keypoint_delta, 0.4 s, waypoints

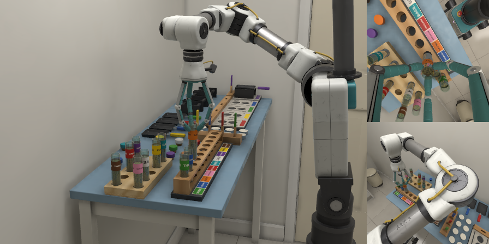R 28 434 1388, 0 100 0, 19 0 -98, 22, tips 0 -18 198, 15 9 199, -14 9 198. Base. Camera 1467, 0 29 96, 100 0 0

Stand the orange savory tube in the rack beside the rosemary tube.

R500517500502500486497500514t500512496i482490493m518489493 B500500500
